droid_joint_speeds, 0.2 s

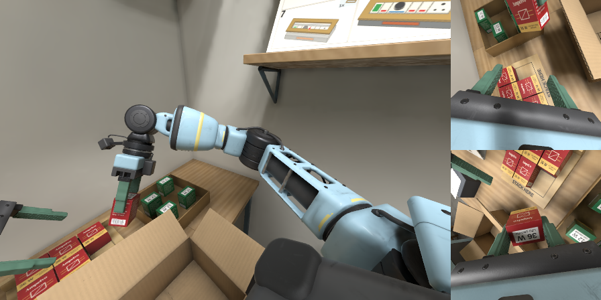R joints 122 34 -77 81 115 -89 0, 554 -117 185, -14 48 -87, 74 -54 -41, 53. L joints 125 28 -91 79 -56 61 -75, 587 18 166, -1 -67 -74, -87 37 -32, 84. Torso joints 384. Base. Camera 183 -69 468, 59 -68 -44, -75 -66 0

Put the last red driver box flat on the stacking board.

[-0.09, -0.21, 0.17, -0.33, 0.21, -0.11, -0.52, 0.59, -0.19, -0.06, 0.35, -0.36, 0.35, 0.42, -0.83, 0.24, 0.000, 0.000, 0.000, 0.00]
